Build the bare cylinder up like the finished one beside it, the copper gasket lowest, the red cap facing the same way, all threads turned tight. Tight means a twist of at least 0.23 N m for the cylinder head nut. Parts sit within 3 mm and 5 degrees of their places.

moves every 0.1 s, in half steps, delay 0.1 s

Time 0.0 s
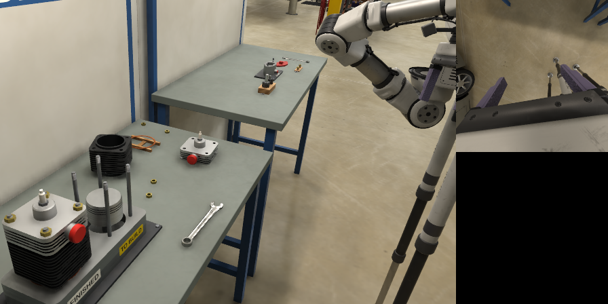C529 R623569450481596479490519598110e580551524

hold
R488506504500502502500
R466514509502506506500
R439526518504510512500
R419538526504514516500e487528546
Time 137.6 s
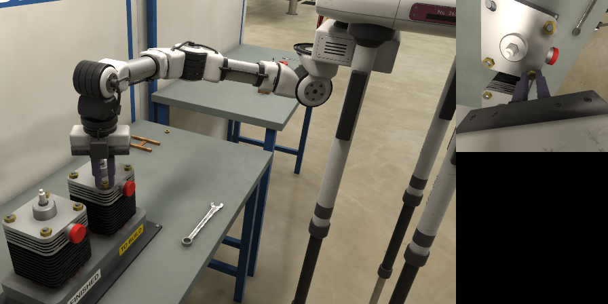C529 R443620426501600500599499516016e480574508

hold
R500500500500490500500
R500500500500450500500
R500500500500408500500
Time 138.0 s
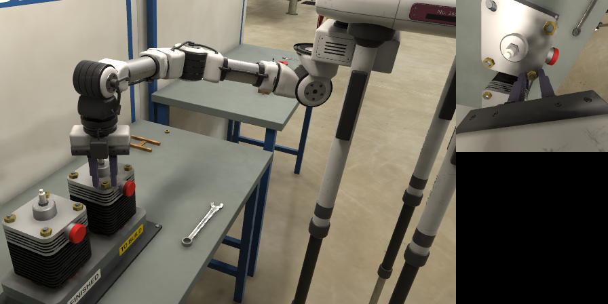C529 R443620427501600500598499522026e480574508

R500500500500384500500
R500500500500378500500
R500500500500378500500
R500500500500378500500
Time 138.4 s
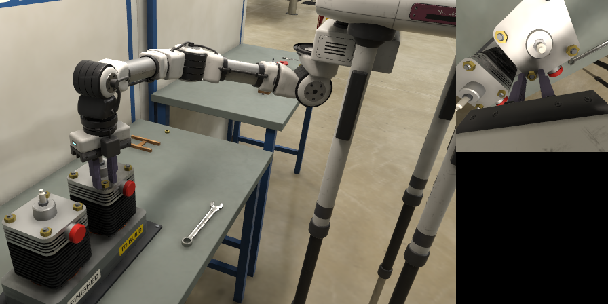C529 R443620427501600500551499586026e480574508

R500500500500378500500
R500500500500378500500
R500500500500378500500
R500500500500378500500
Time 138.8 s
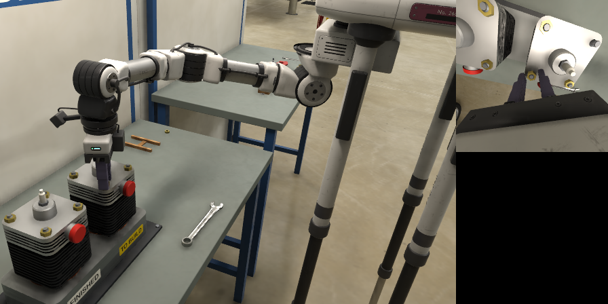C529 R443620427501600500467500594026e480575508

R500500500500378500500e498510498
R500500500500378500500
R500502498500378500500
R500500500500378500500
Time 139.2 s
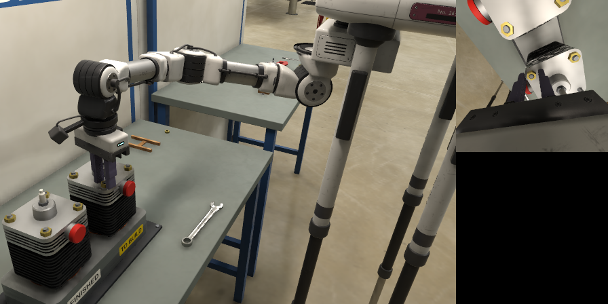C529 R443620427500600500407500536026e480576508

R500500500500378500500
R500500500500378500500
R500500500500378500500
R500500500500378500500
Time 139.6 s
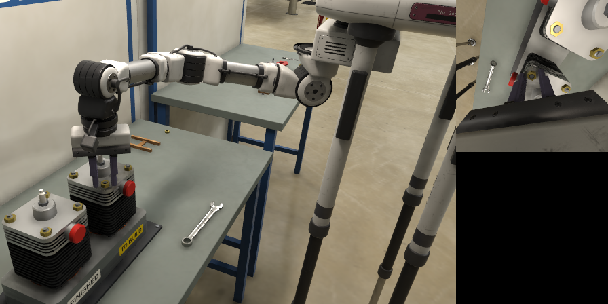C529 R443620427500600500413500451026e480576508

R500500500502378500500
R500500500502378500500
R500500500500378498500
R500500500500378498500e500510500
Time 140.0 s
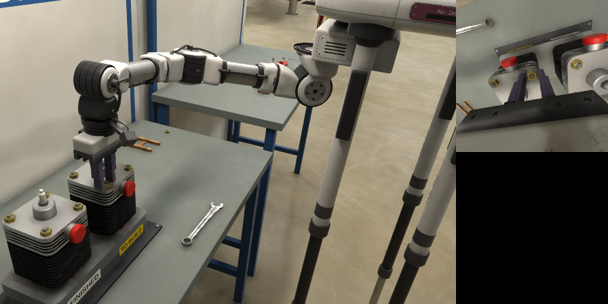C529 R443620427500600501471501404026e480576507

R500500500500378500500
R500500500500384500500
R500500500500426500500
R500500500500470500500
